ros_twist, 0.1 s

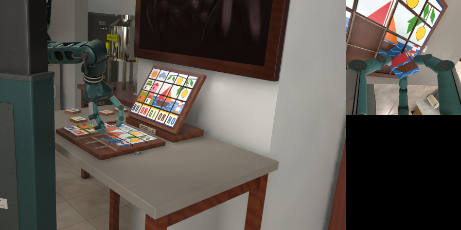R 45 -237 874, -7 -39 -92, -60 -72 36, 54, tips 0 -37 152, 28 16 152, -32 19 152. Base. Camera -957 -653 1195, 95 19 -24, 21 -97 6

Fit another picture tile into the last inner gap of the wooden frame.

twist: {linear: {x: 0.069, y: 0.052, z: -0.023}, angular: {x: 0.37, y: -0.52, z: -1.05}}
gripper: {position: 0.040}
thumb: {thumb_x: 0.000, thumb_y: 0.000, thumb_z: 0.000}
index: {index_x: 0.000, index_y: 0.000, index_z: 0.000}
middle: {middle_x: 0.000, middle_y: 0.000, middle_z: 0.000}
cmd_vel: {linear: {x: 0.000, y: 0.000}, angular: {z: 0.00}}
